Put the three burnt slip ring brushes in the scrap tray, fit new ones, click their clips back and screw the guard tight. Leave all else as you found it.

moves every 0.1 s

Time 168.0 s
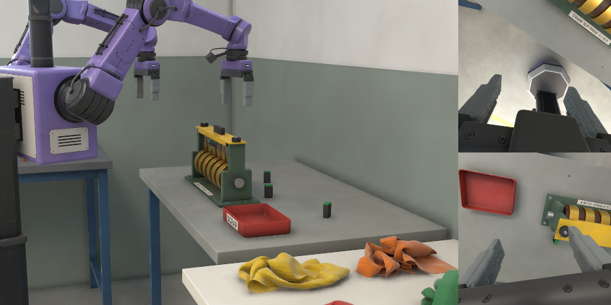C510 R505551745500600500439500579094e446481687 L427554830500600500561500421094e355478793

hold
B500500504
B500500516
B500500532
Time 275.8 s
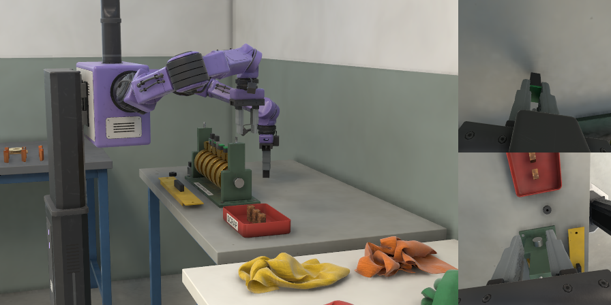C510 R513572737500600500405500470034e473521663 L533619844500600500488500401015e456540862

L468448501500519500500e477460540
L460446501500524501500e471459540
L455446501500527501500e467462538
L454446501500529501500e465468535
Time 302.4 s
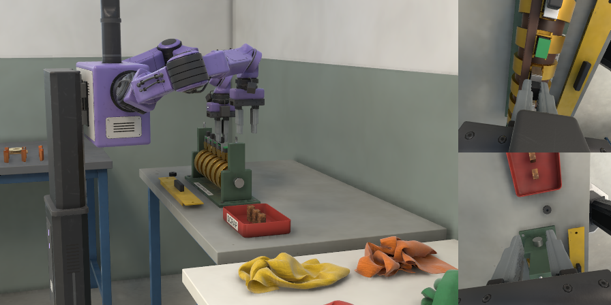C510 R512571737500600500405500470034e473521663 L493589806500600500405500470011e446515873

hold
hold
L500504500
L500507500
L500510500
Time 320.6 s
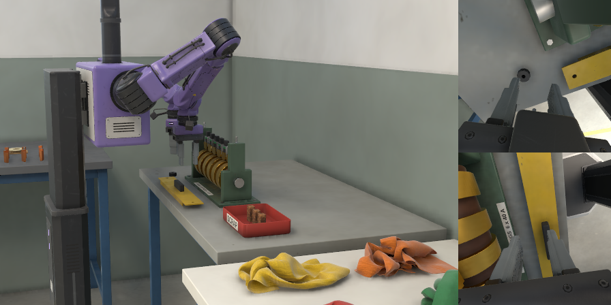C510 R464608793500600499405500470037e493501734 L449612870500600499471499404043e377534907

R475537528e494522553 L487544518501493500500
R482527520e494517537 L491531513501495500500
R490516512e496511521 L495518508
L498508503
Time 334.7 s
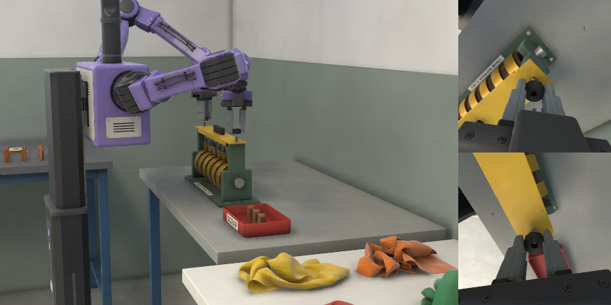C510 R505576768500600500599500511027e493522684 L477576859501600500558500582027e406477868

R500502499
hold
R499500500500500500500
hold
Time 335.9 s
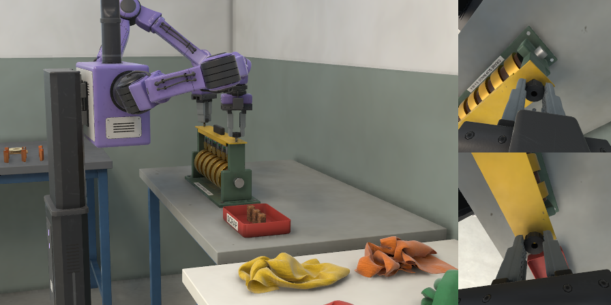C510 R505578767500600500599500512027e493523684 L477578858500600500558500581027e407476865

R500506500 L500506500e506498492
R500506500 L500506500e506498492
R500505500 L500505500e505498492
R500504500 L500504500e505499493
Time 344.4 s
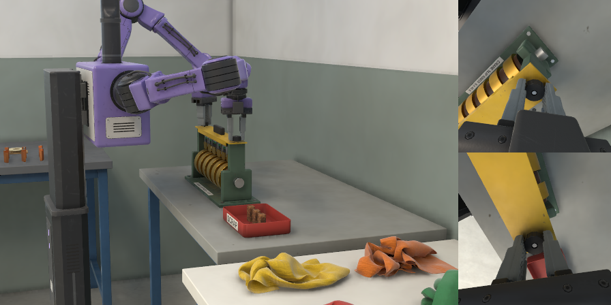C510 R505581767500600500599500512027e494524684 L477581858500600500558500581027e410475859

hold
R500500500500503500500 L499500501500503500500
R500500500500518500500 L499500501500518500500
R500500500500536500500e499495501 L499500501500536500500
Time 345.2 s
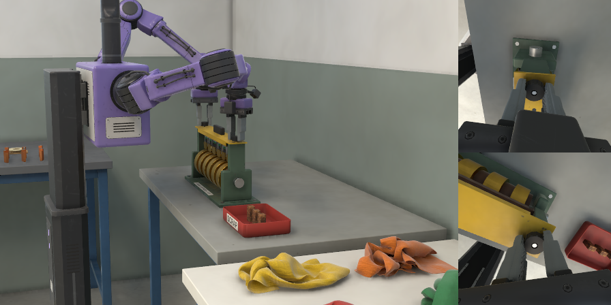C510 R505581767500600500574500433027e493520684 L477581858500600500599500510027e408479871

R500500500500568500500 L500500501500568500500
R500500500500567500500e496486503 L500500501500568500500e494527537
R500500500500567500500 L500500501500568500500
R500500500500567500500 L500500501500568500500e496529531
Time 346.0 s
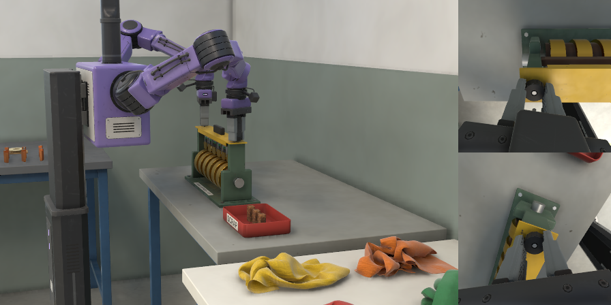C510 R505581767500600500434500425027e489508687 L477581858500600500511500401027e406498892

R500500500500567500500e492480507 L500500500500568500500e499524517
R500500500500567500500 L500500500500568500500
R500500500500567500500 L500500500500568500500
R500500500500568500500e488477511 L500500500500567500500e500522512
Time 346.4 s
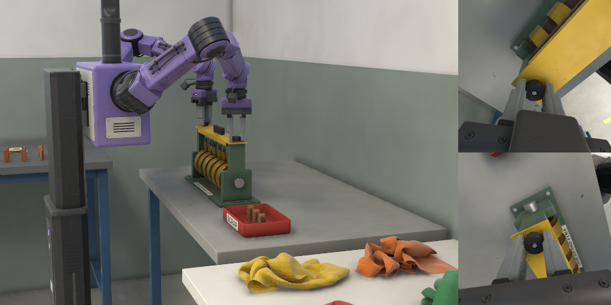C510 R505581767500600500400500507027e486500690 L477581858500600500427500432027e406505897

R500500500500568500500 L500500500500567500500
R500500500500568500500 L500500500500567500500
R500500500500567500500e484474516 L500500500500568500500
R500500500500567500500 L500500500500568500500
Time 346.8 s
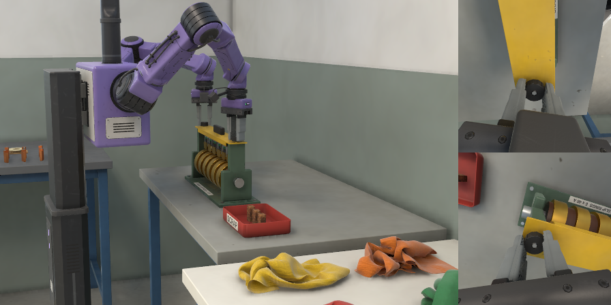C510 R505581767500600500438500578027e481491695 L477581858500600500400500507027e406512901

R500500500500567500500e482475520 L500500500500568500500e501519507
R500500500500568500500 L500500500500567500500
R500501500500568500500e479476525 L500500500500567500500
R500501500500568500500 L500500500500567500500
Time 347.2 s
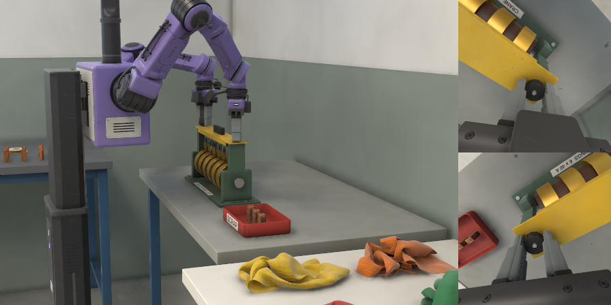C510 R505581767500600500516500599027e474482703 L477581858500600500437500578027e406518903

R500501500500567500500e477479529 L500500500500568500500
R500501500500567500500 L499500500500568500500
R500501500500567500500e475483532 L499500500500568500500e501516504
R500501500500567500500 L499500500500567500500
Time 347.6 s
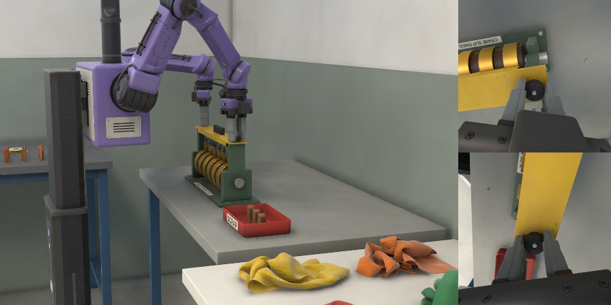C510 R505582767500600500583500555027e465475714 L477581858500600500515500599027e407523904

R500501500499562500500e477489531 L499500500500563500500
R500501500499554500500 L499500501500555500500
R500500500499536500500 L499500501500536500500
hold
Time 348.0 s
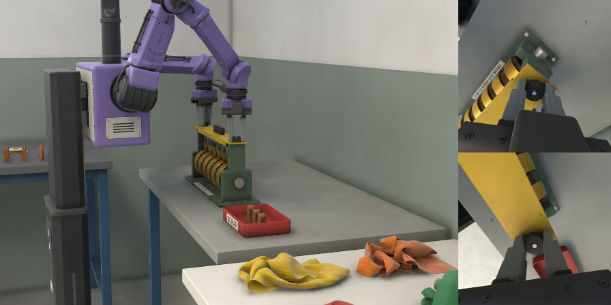C510 R505582767500600501600500499027e458472724 L477581858500600500568500573027e407527905

L500500501500505500500
hold
hold
R500500500500499500510 L499500501500500500510
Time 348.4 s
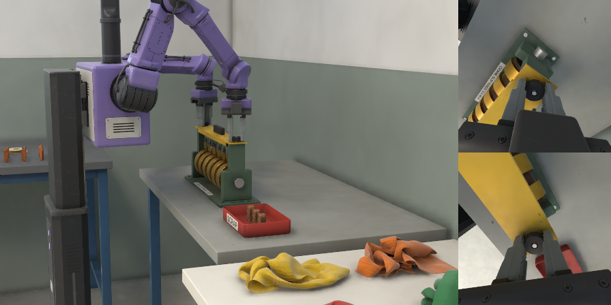C510 R505582767500600500600500496030e457472725 L477581858500600500570500571027e407527905

hold
hold
L500500500500499500500
R499500500499497500500 L500500499500496500500
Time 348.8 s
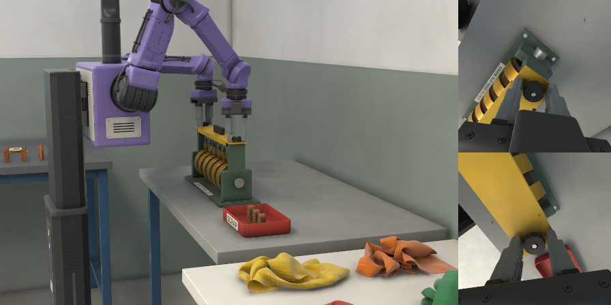C510 R505582768500600500600500497037e457472725 L477582858500600500570500571037e407527905

R500501500500482500500 L500500499500482500500
R500501500500464500500e515505481 L500500500500464500500
R500500500500447500500 L500500500500447500500
R500500499500438500500e525512467 L500500499500438500500e500490498
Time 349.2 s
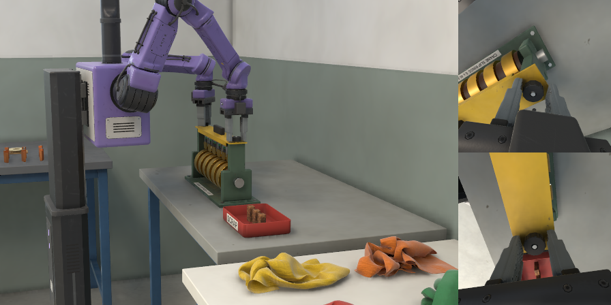C510 R505582768500600500591500541037e461473720 L477582858500600500531500595037e406525905

R500500499500434500500 L500500499500434500500
R500500499500433500500e527518466 L500500500500433500500
R500500500500433500500 L500500500500433500500
R500500500500433500500e526523469 L500500500500433500500e500487496
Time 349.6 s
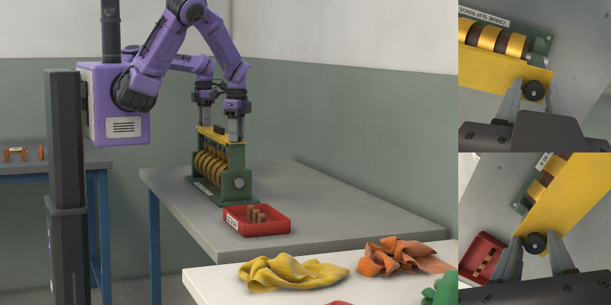C510 R505582767500600500542500591037e470479708 L477582858500600500461500592037e406520904

R500500500500433500500 L500500500500432501500
R500500500500433500500e523527473 L500499500500432500500
R500500500500433500500 L500499500500432500500
R500500500500433500500e520528478 L500500500500433500500e499485494
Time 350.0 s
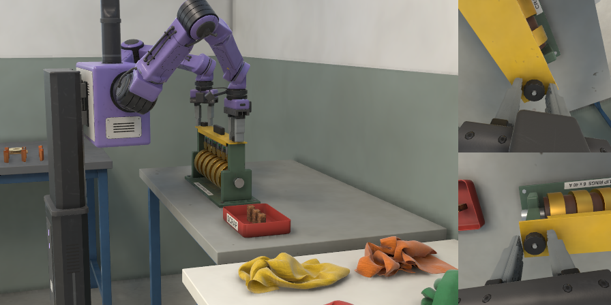C510 R505582767500600500452500588037e478488698 L477582858500600500403500524037e406515902

R500500500500433500500 L500500500500433500500
R500500500500433500500e517527483 L500500500500433500500
R500500500500433500500 L500499500500432500500
R500500500500433500500e514526487 L500500500500432500500e500482491
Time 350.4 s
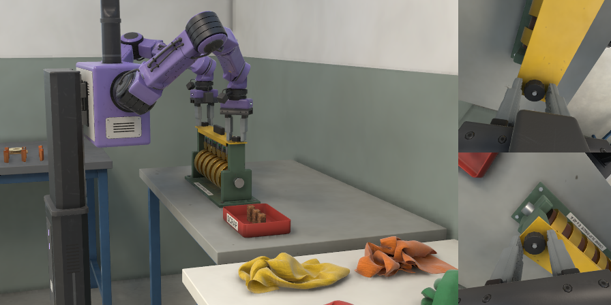C510 R505582767500600500403500524037e484497692 L477582858500600500417500445037e406509899

R500500500500433500500 L500500500500432500500
R500500500500433500500 L499500500500433500500
R500500500500433500500e510523491 L500499500500433500500e500479487
R500500500500432500500 L500499500499433500500
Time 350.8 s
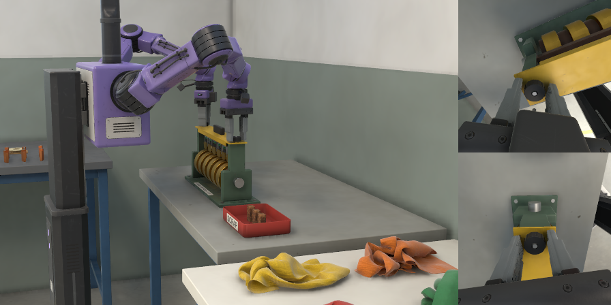C510 R505582767500600500416500445037e488505688 L477582858500600500484500401037e406501895

R500500500500432500500 L500500500499433500500
R500500500500433500500e507520494 L500500500500433500500e502475481
R499500500500433500500 L500500500500432500500
R499500500501433500500 L500499500500432500500e503475476
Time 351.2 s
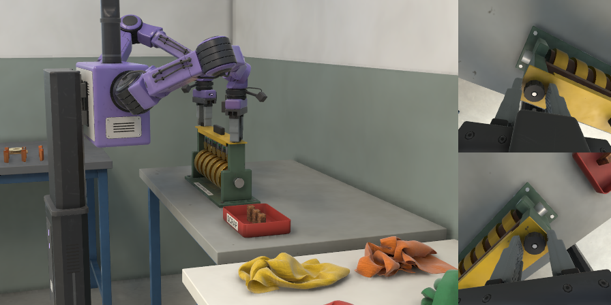C510 R505582767500600500483500401037e491512686 L477582858500600500562500421037e406493888

R500500500501432500500 L500500500500432500500
R500500500500432500500 L500500500500433500500e504476471
R500500500500432500500 L499500500500433500500
R500500500500433500500e505517498 L499499500500433500500e505478467
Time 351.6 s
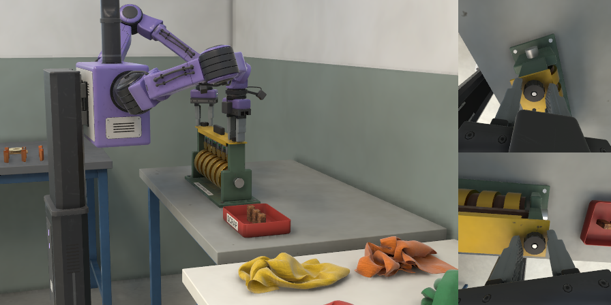C510 R505582767500600500562500421037e492518685 L477582858500600500600500492037e407484878

R500500500500433500500 L500499500500433500500
R500500500500434500500 L500500500500434500500e507481463
R500500500500437500500 L501500500500438500500
R500500500500445500500 L500500500500445500500
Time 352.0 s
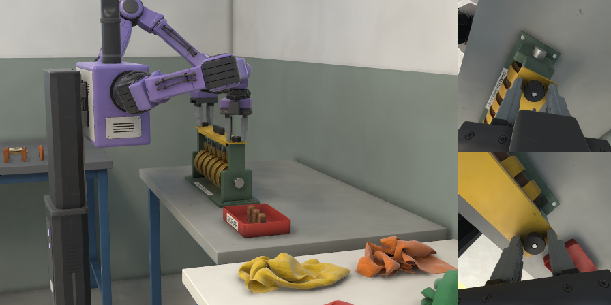C510 R505582767500600500599500489037e494523685 L477582858500600500575500566037e410477865

R500500500500464500500 L500499500500464500500
R500500500500482500500
L500500500500496500500
R499500501500500500480 L500500501500500500480
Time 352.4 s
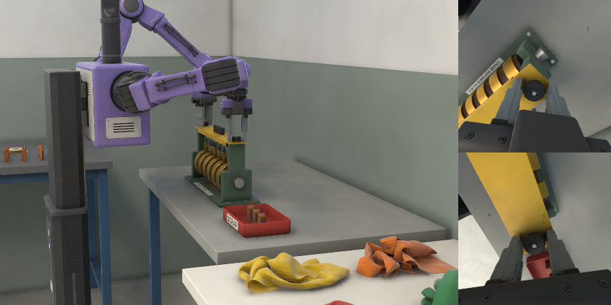C510 R505582767500600500599500512037e494525684 L477582858500600500558500581034e411475858

hold
hold
R500500500
R500500500500503500500 L500500500500503500500
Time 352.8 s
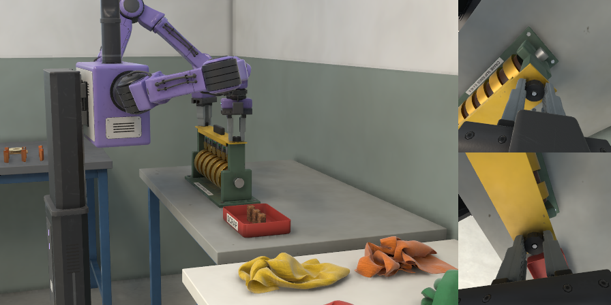C510 R505582767500600500599500512027e494525684 L477582858500600500558500581027e411475858

R500500500500518500500 L500500500500518500500
R500500500500536500500e499496499 L500500500500536500500
R500500500500552500500 L500500500500553500500
R500500500500561500500 L500500500500561500500e492515537
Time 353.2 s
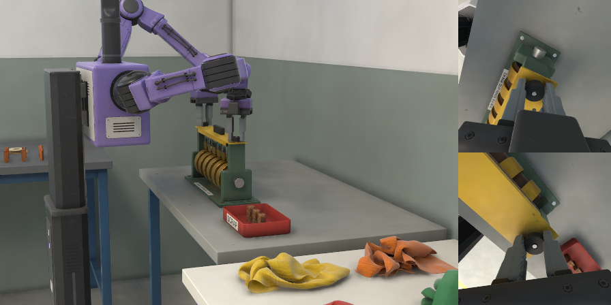C510 R505582767500600500595500468027e494523684 L477582858500600500588500547027e410476864

R500500500500566500500 L500500500500566500500
R500500500500567500500 L500500500500567500500e492522540
R500500500500568500500 L500500500500567500500
R500500500500568500500e496486501 L500500500500567500500e494526536
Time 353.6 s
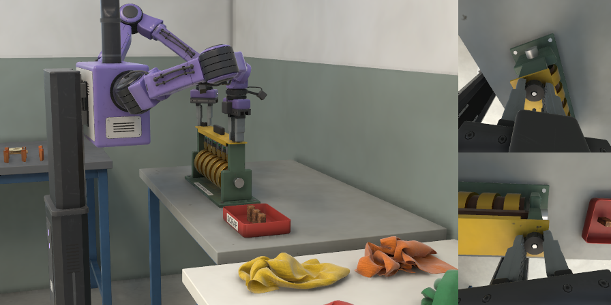C510 R505582767500600500541500409027e492518685 L477582858500600500595500468027e408483877

R500500500500568500500 L500500500499567500500
R500500500500567500500 L500500500499567500500
R500500500500567500500e494484503 L500500500500567500500e496527527
R500500500500567500500 L500500500500567500500
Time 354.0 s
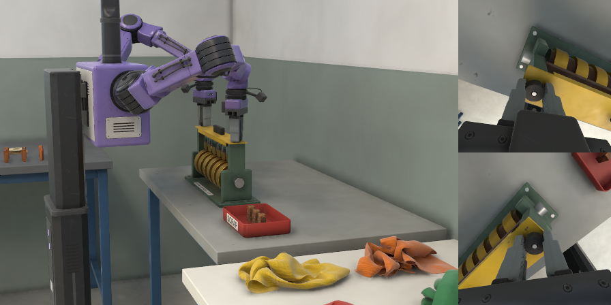C510 R505582767500600500470500405027e490512686 L477582858500600500550500414027e406492888

R500500500500568500500 L500500500500568500500
R500500500500568500500e493481506 L500500500500568500500e499526520
R500500500500568500500 L500500500500568500500
R500500500500567500500 L500500500500567500500
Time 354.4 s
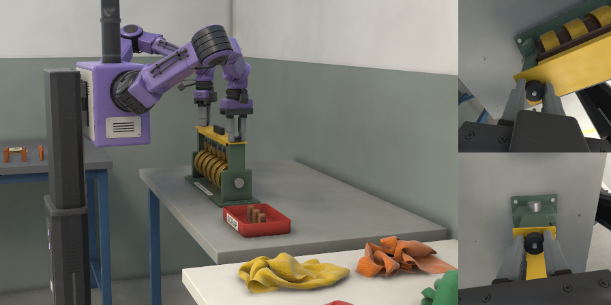C510 R505582767500600500410500457027e488505688 L477582858500600500470500405027e406502895

R500500500500567500500e490478510 L500500500500567500500e500523513
R500500500500568500500 L500500500500567500500
R500500500500568500500e488477513 L500500501500567500500
R500500500499568500500 L500500501500567500500
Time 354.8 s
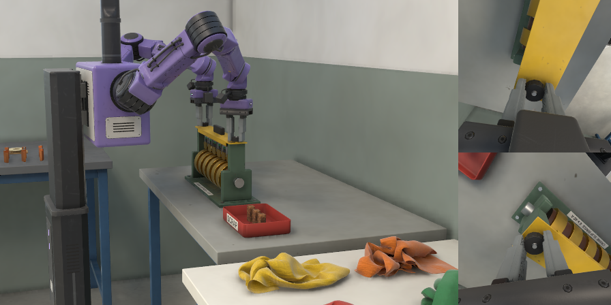C510 R505582767500600500412500547027e484497692 L477582858500600500406500466027e406509899

R500500500499567500500e485475517 L500500501500568500500e501519508
R500500500499567500500 L500500501500568500500
R500500500500567500500e482475520 L500500501500568500500
R500500500500568500500 L500500501500567500500
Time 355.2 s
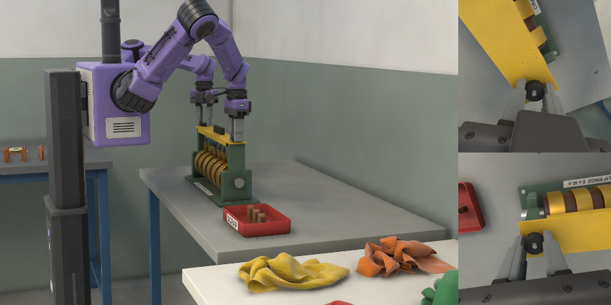C510 R505582767500600500465500594027e478488698 L477582858500600500407500537027e406515902

R500500500500568500500e479475525 L500500501500567500500e501516505
R500500500500568500500 L500500501500567500500
R500500500500567500500e477479529 L500500501500568500500
R500501500500567500500 L500500501500568500500
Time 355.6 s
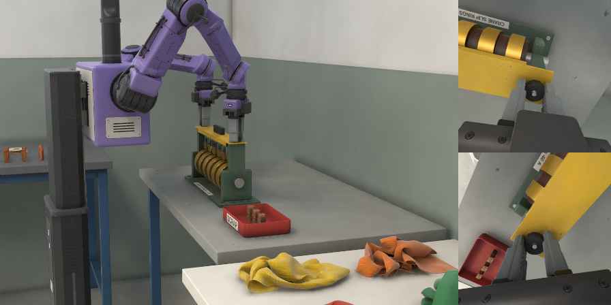C510 R505582767500600500546500589027e470479708 L477582858500600500464500593027e406520904

R500501500500567500500 L500500501500568500500e502515503
R500501500500566500500 L500500501500567500500
R500501500500562500500e478488531 L500500500500563500500
R500500500499554500500 L500500500500555500500
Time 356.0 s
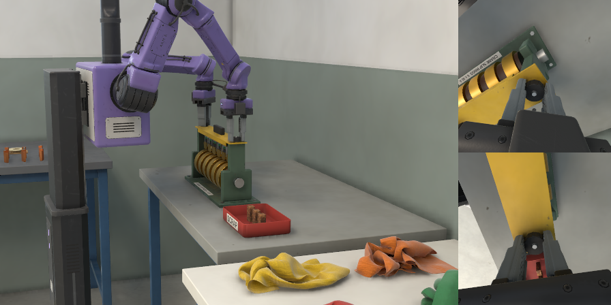C510 R505582767500600501598500520027e462473720 L477582858500600500551500586027e407525905

R500500500499536500500 L500500500500536500500
R500500500499518500500 L500500500500518500500
hold
hold
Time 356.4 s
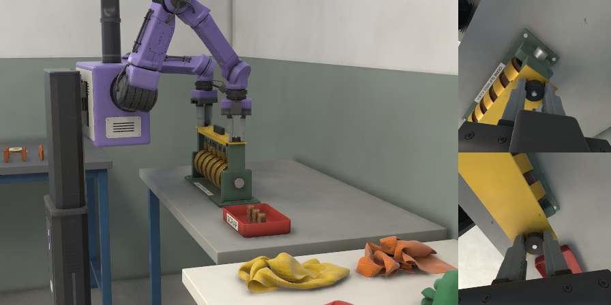C510 R505582767500600500600500497027e458472724 L477582858500600500570500572027e407527905

hold
R500500500500499500510 L500500500500500500510
hold
hold
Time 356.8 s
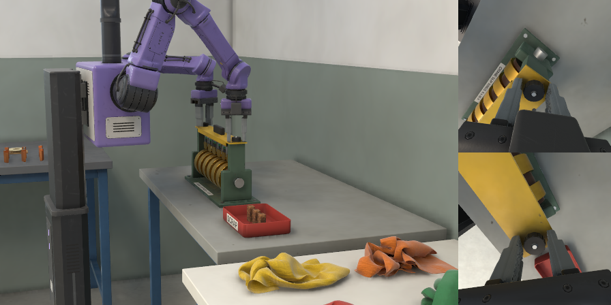C510 R505582768500600501600500497037e458472724 L477582858500600500570500572037e407527905

L500500500
R500500499499497500500 L500500500500497500500
R500500499499482500500 L500500500500482500500
R500500500500465500500e515506481 L500500500500464500500e499496499
R500500500500448501500 L500500500500447500500
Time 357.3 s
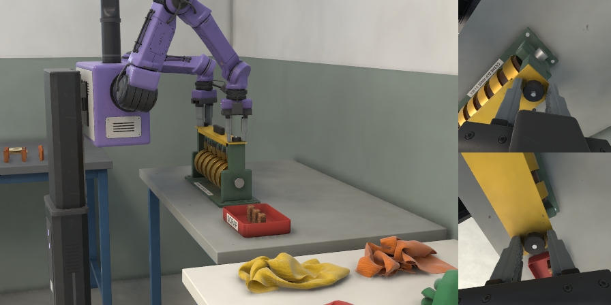C510 R505582767500600500600500509037e460472722 L477582858500600500561500579037e407526905

R500500499500439501500e525513467 L500500499500438500500
R500500499500434500500 L500500499500434500500
R500500500500433500500e526519466 L500500500500433500500
R500500500500433500500 L499500500500433500500
